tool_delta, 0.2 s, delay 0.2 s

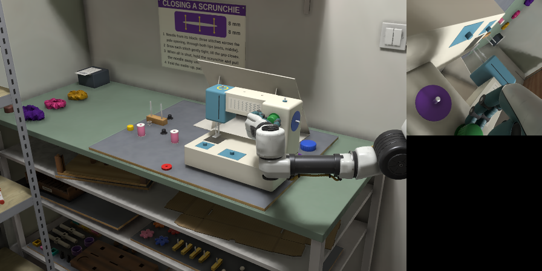R 190 556 1276, 58 1 82, -79 25 56, 23, tips 13 28 124, 23 65 125, 6 67 125, -10 43 56, -22 42 51. Base. Camera 1570, -1 42 91, 100 2 0

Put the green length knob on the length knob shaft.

R503500497500500499485t507528490i498485494m500489496r500500500l501499501 B500500500
